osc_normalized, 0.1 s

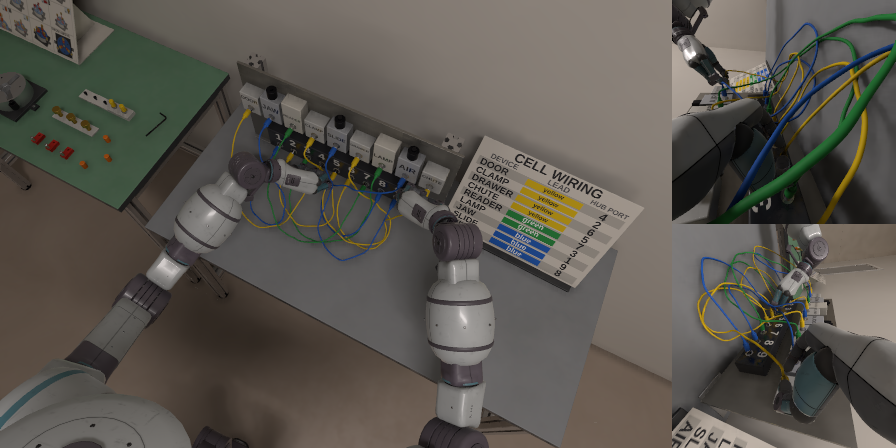R 919 -172 211, 78 0 -62, 0 100 0, 6, tips 24 39 133, 27 77 135, 9 54 93. L 922 155 79, 79 -2 -61, 1 100 -2, 6, tips 24 -39 133, 26 -77 135, 9 -54 93. Base. Camera 300 -236 1279, 37 20 -91, 46 -89 0

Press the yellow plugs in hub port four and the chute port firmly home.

[0.003, 0.002, 0.000, 0.000, 0.000, 0.000, 0.89, 0.000, 0.000, 0.000, 0.000, 0.000, 0.000, 0.000, 0.000, 0.000, 0.000, 0.000, 0.000, 0.000, 0.000, 0.000, 0.90, 0.000, 0.000, 0.000, 0.000, 0.000, 0.000, 0.000, 0.000, 0.000, 0.000, 0.000, 0.000]
